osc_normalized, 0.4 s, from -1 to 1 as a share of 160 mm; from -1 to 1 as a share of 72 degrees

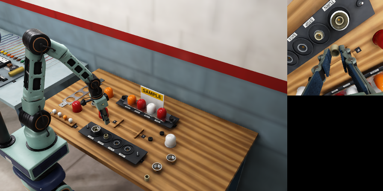R 379 -95 128, 17 -6 -98, 37 93 1, 23. Base. Camera -475 -1001 1190, 65 48 -59, 59 -81 -1

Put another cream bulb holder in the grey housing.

[-0.186, -0.494, -0.146, 0.000, 0.004, -0.078, 0.71, 0.000, 0.000, 0.000]
